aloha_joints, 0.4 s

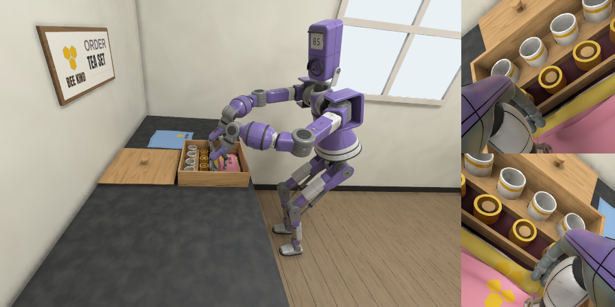R joints 108 1 -90 53 65 -71 57, 622 54 63, -28 0 -96, 96 -1 -28, 24, tips 15 27 124, 21 66 125, 4 66 125, -13 66 121. L joints 96 40 -70 73 62 -72 31, 622 238 62, -28 0 -96, -96 0 28, 23, tips 15 -28 125, 21 -66 126, 4 -66 125, -13 -66 122. Torso joints 409. Base. Camera 715 1122 648, -13 -86 -49, -99 10 10
[1.682, 0.701, -1.225, 1.275, 1.081, -1.263, 0.550, 0.24, 0.015, -0.028, 0.125, 0.021, -0.066, 0.126, 0.004, -0.066, 0.125, -0.013, -0.066, 0.122, 1.884, 0.019, -1.578, 0.925, 1.130, -1.245, 0.990, 0.25, 0.015, 0.027, 0.124, 0.021, 0.066, 0.125, 0.004, 0.066, 0.125, -0.013, 0.066, 0.121, 0.409, 0.000, 0.000, 0.000]

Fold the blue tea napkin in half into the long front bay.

[1.688, 0.765, -1.197, 1.410, 1.016, -1.233, 0.623, 0.24, 0.015, -0.027, 0.124, 0.021, -0.066, 0.126, 0.004, -0.066, 0.125, -0.013, -0.066, 0.122, 1.929, 0.087, -1.590, 1.109, 1.027, -1.250, 1.125, 0.25, 0.015, 0.027, 0.125, 0.021, 0.066, 0.125, 0.004, 0.067, 0.125, -0.013, 0.066, 0.121, 0.409, 0.000, 0.000, 0.000]
